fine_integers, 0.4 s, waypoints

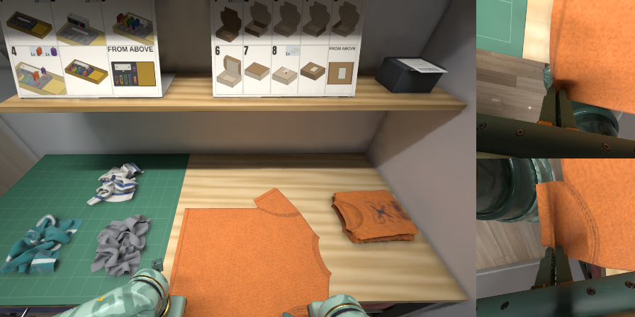R 175 -183 822, -1 0 -100, 100 1 -1, 4. L 220 177 815, 0 0 -100, 0 -100 0, 4. Base. Head 0 43. Camera 122 0 1468, 73 0 -68, 0 -100 0
17536,-18280,82203,-22029,-22313,58,399,22041,17663,81476,31396,-60,-24,372,0,0,0,14,7499

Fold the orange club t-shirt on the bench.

19536,-18277,85203,-22130,-22305,-31,466,22541,17664,82976,31346,53,-930,475,24,52,-6,61,7632
